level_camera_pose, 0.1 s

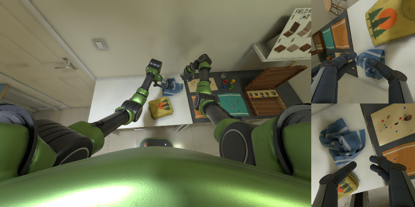R 276 774 583, 0 100 0, 98 0 -19, 30, tips 0 -24 145, 12 23 146, -12 23 146. L 69 755 497, 57 82 -12, -80 58 16, 30, tips 0 24 145, 12 -23 147, -12 -23 147. Base. Head 0 66. Camera 1760, 0 91 40, 100 0 0
R569694396500600500598500481030t500500500i500500500m500500500 L517689374557582488420558516030t500500500i500500500m500500500 B500500500 E500500

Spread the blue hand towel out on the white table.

R569693396500600500598500481031 L517689374557582488420558516031 B504500500
